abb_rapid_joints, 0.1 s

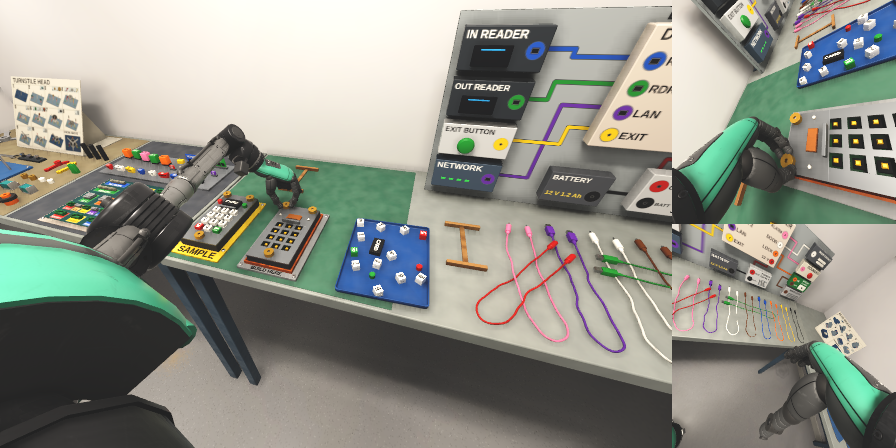R joints 118 106 -67 134 -89 103 -137, 289 -399 362, -1 1 -100, 94 -34 -1, 96, tips 15 -12 123, 21 106 124, 4 106 125, -13 107 122, -28 104 102. L joints 55 50 -25 38 84 -76 -70, 552 524 52, 0 0 -100, -77 64 0, 15, tips 16 -32 124, 24 -61 125, 6 -63 125, -10 -42 57, -22 -41 52. Torso joints 321. Base. Camera 97 46 506, 64 43 -64, 54 -84 -3
T_ROB_R: MoveAbsJ [117.9,106.3,-67.2,133.8,-89.0,103.0,-136.9], vmax, fine, tool0;
T_ROB_R: g_MoveTo 96.0;
T_ROB_R: Set_thumb [15.0,-12.0,123.1];
T_ROB_R: Set_index [21.1,105.7,124.2];
T_ROB_R: Set_middle [4.0,106.3,125.3];
T_ROB_R: Set_ring [-12.5,106.7,121.6];
T_ROB_R: Set_little [-28.1,104.4,102.2];
T_ROB_L: MoveAbsJ [55.3,50.4,-25.1,38.0,84.3,-76.3,-69.8], vmax, fine, tool0;
T_ROB_L: g_MoveTo 14.8;
T_ROB_L: Set_thumb [16.4,-32.2,124.2];
T_ROB_L: Set_index [23.7,-61.0,125.0];
T_ROB_L: Set_middle [5.7,-63.0,125.3];
T_ROB_L: Set_ring [-10.0,-42.0,57.4];
T_ROB_L: Set_little [-22.0,-40.9,52.0];
Set_torso [321.0];
Set_base [0.0,0.0,0.0];

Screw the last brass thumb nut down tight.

T_ROB_R: MoveAbsJ [118.0,106.4,-67.1,133.9,-88.8,103.0,-136.9], vmax, fine, tool0;
T_ROB_L: MoveAbsJ [45.5,55.5,-22.6,52.4,83.6,-68.4,-51.5], vmax, fine, tool0;
T_ROB_L: g_MoveTo 16.5;
T_ROB_L: Set_thumb [16.3,-31.7,124.0];
T_ROB_L: Set_index [23.8,-61.7,124.9];
T_ROB_L: Set_middle [5.7,-65.0,125.3];
T_ROB_L: Set_ring [-10.1,-42.0,58.4];
T_ROB_L: Set_little [-22.0,-40.9,53.0];
Set_base [0.1,0.1,0.0];
